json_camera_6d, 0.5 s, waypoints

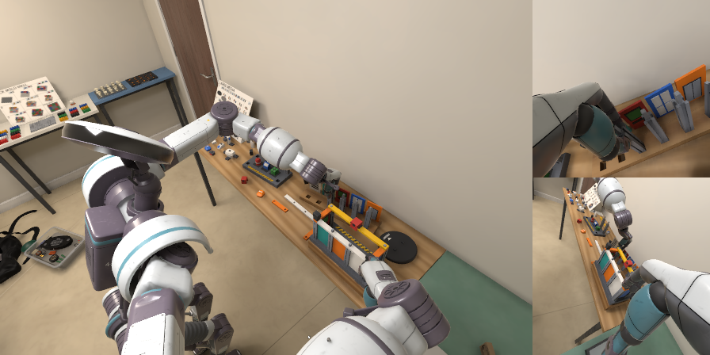R 260 304 694, 11 72 68, 13 -69 71, 119, tips 21 -14 152, 30 130 154, 6 130 154. L 293 68 1251, 13 70 71, -60 62 -51, 4, tips 21 -39 153, 24 -73 155, 9 -53 90. Camera 1065, -11 -72 -68
{"right": {"position": [0.260, 0.304, 0.694], "rotation": [-0.986, -0.008, 0.167, 0.126, -0.692, 0.711], "gripper": 0.119, "thumb": [0.021, -0.014, 0.152], "index": [0.030, 0.130, 0.154], "middle": [0.006, 0.130, 0.154]}, "left": {"position": [0.293, 0.068, 1.251], "rotation": [0.792, 0.359, -0.494, -0.597, 0.622, -0.506], "gripper": 0.004, "thumb": [0.021, -0.039, 0.153], "index": [0.024, -0.073, 0.155], "middle": [0.009, -0.053, 0.090]}}

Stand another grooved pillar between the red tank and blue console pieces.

{"right": {"position": [0.260, 0.304, 0.694], "rotation": [-0.986, -0.005, 0.164, 0.122, -0.692, 0.712], "gripper": 0.119, "thumb": [0.021, -0.014, 0.152], "index": [0.030, 0.130, 0.154], "middle": [0.006, 0.130, 0.155]}, "left": {"position": [0.287, 0.025, 1.210], "rotation": [0.789, 0.363, -0.496, -0.602, 0.620, -0.503], "gripper": 0.000, "thumb": [0.023, -0.051, 0.149], "index": [0.026, -0.062, 0.151], "middle": [0.009, -0.053, 0.084]}}
